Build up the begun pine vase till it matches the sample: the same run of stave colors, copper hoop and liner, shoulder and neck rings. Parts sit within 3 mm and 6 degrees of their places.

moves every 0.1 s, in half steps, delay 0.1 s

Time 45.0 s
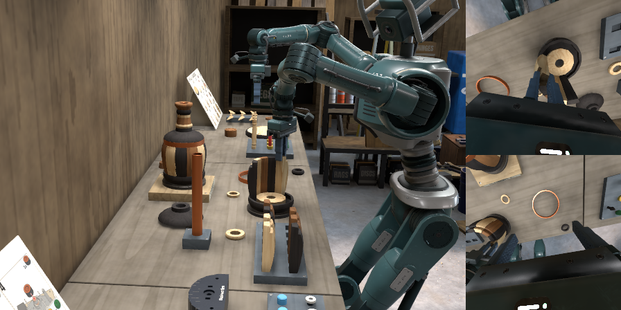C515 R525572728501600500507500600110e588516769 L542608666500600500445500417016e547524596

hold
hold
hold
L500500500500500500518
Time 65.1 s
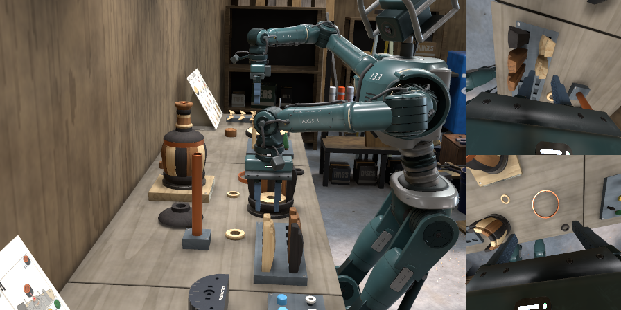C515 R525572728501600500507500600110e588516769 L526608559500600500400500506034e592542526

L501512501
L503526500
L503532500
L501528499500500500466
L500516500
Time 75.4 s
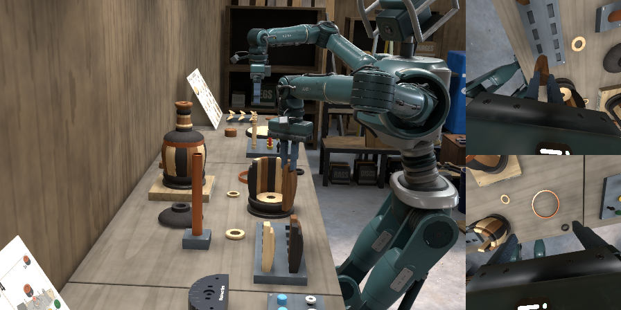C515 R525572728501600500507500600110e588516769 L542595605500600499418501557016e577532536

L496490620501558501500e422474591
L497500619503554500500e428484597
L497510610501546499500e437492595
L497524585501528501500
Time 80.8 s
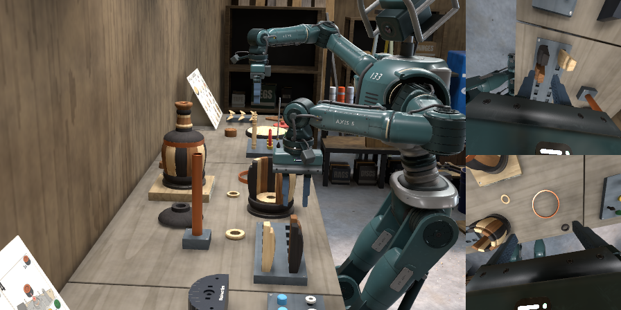C515 R525572728501600500507500600110e588516769 L541604547500600501400500507034e612550521

L500532486
L500518497
L500506500
L499502501
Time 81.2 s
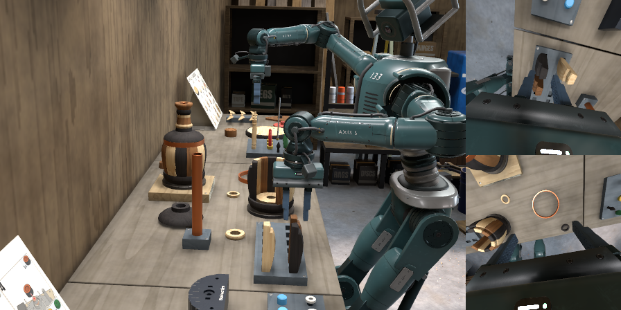C515 R525572728501600500507500600110e588516769 L541608545500600500400500507034e612550521

hold
hold
hold
L500514500
L501526501
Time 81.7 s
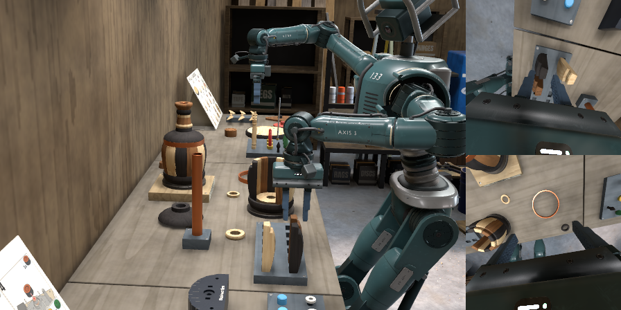C515 R525572728501600500507500600110e588516769 L541608545500600500400500507034e612550521

L501530501
L500524500500498500466
L500516500
L500506500500500500500
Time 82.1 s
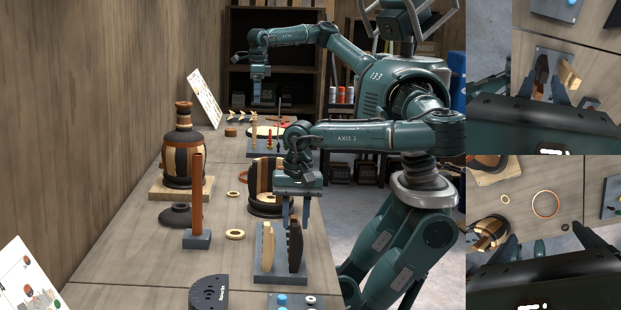C515 R525572728501600500507500600110e588516769 L541614546500600500400500506028e612550521

hold
hold
hold
L500496500
L500478500
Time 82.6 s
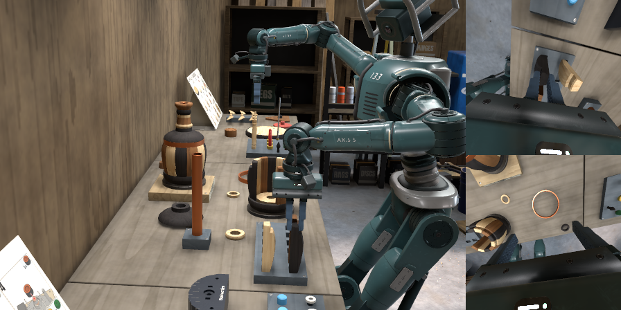C515 R525572728501600500507500600110e588516769 L541614546500600500400500506016e611550521

L500456500
L500428500
L499406501
L497388500
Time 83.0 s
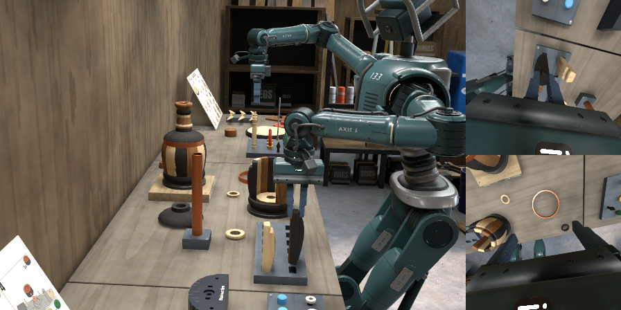C515 R525572728501600500507500600110e588516769 L541603545500600500400500506016e612550521

L497384503
L489398512500502500500
L477422525500506500500
L455446551500518500500e440452517
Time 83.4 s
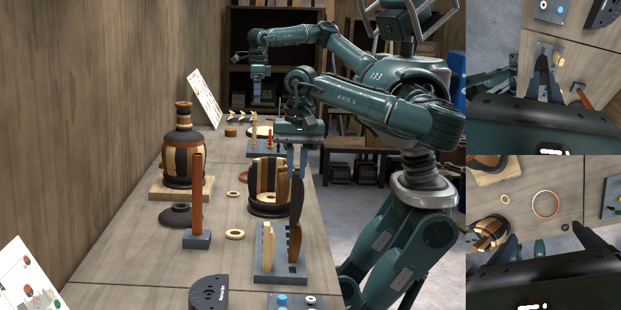C515 R525572728501600500507500600110e588516769 L540581547500600500400500507016e609547521

L438464577500532500500e421434528
L435478598500546500500
L439494611500558500500
L449508617500564500500
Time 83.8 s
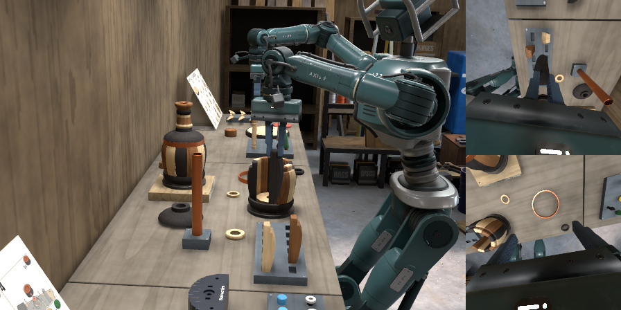C515 R525572728501600500507500600110e588516769 L528574564501600500406501533016e594536526

L458514623501566501500
L472522625501566501500e426478554
L484526628501568501500e432480557
L498530627501568501500e436486558
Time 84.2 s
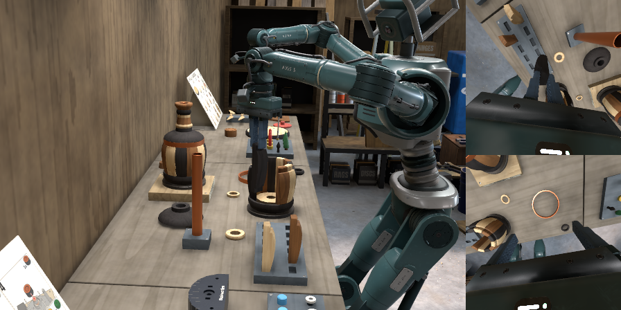C515 R524572728501600500507500600110e588516769 L520577589500600499431501573016e576529537

L508534626503566500500e439494561
L519538623503566500500e444500562
L529542621501566501500e447504565
L540544615501560501500e451508564
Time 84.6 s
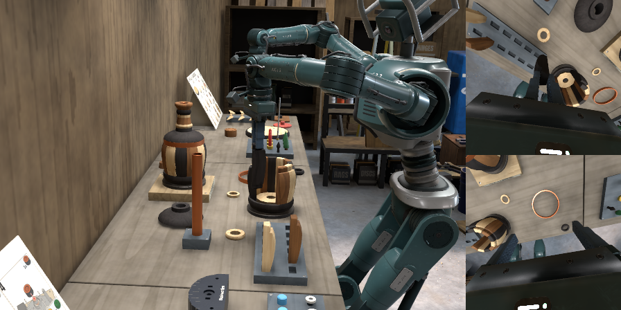C515 R525572728501600500507500600110e588516769 L522584615500600499473501596016e563527550

L548550606501550499500e454512566
L546554588501534499500
L538556564501518501500
L524550533
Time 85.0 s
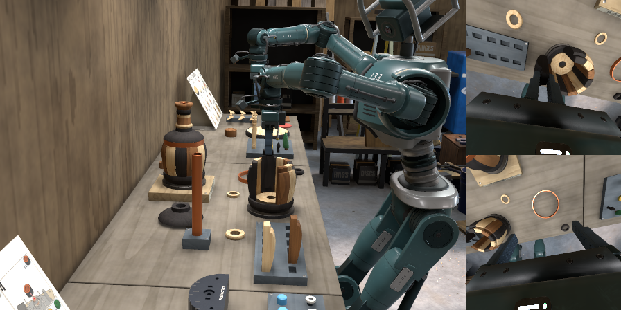C515 R525572728501600500507500600110e588516769 L531595636500600499505501600016e554529564

L512544511
L501528501501500499500
L499512499
hold
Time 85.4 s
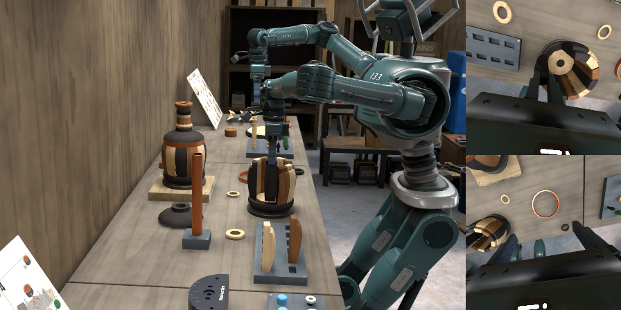C515 R524572728501600500507500600110e588516769 L533603639500600500506500600016e551533567

hold
L500502500
L503504503
L504508504
L504508507
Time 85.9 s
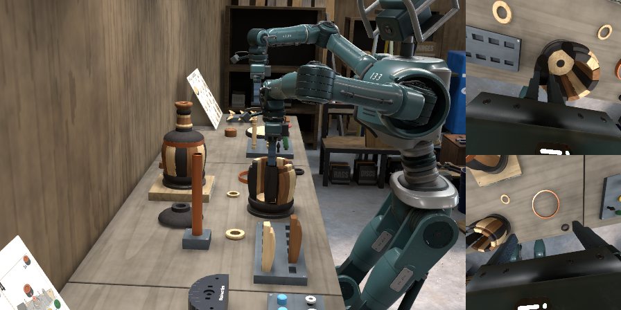C515 R525572728501600500507500600110e588516769 L533603639500600500506500600016e551533567

L504508507
L503508506
L503508503
L501510501
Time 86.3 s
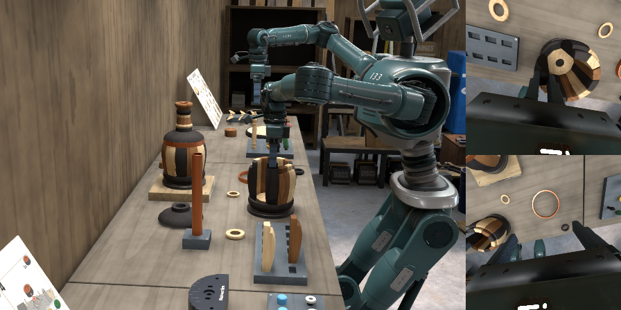C515 R525572728501600500507500600110e588516769 L534605640500600500506500600016e550534568

L501512501e499498504
L500512500
L500510500
L500512500
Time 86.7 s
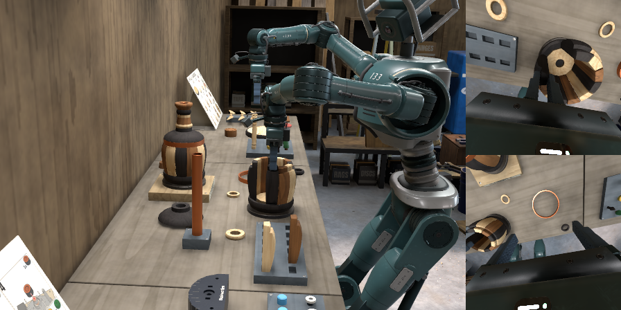C515 R525572728501600500507500600110e588516769 L535607640500600500506500600016e550534569

L500512500
hold
hold
L500500500
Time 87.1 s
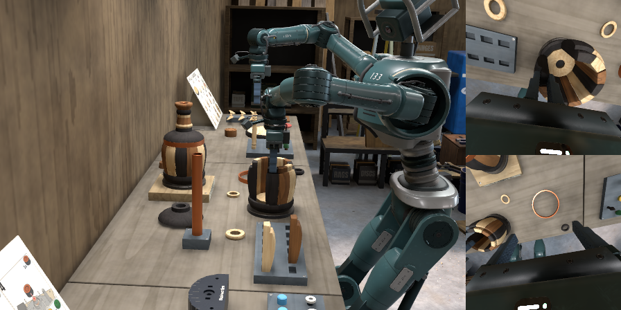C515 R525572728501600500507500600110e588516769 L535609640500600500506500600016e550535569

hold
hold
hold
L500500500500500500518
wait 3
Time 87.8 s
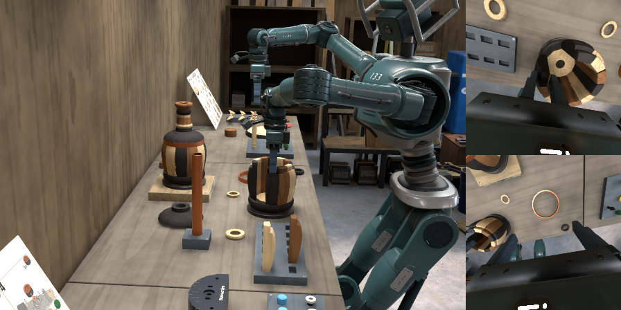C515 R525572728501600500507500600110e588516769 L535609640500600500506500600030e550535569

L500492500
L500472500
L500456489500498500500
L496454466500494500500
